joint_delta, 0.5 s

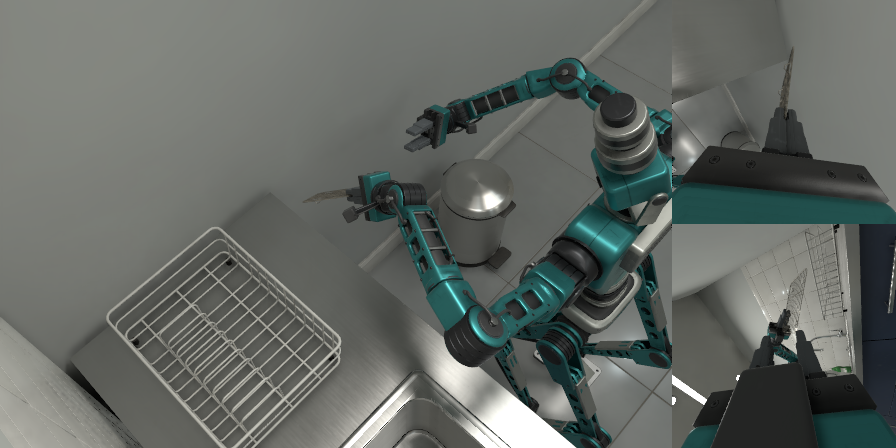R joints 89 10 -126 58 -118 -70 -36, 548 92 100, -3 93 36, -19 35 -92, 34. L joints 3 120 13 115 98 -49 -78, 482 357 214, 73 -2 -68, 61 -42 67, 5. Torso joints 127. Camera -149 927 1462, 41 -33 -85, -71 -70 -7

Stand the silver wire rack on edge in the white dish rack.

R501501500502500501500500 L473612513376571328442495
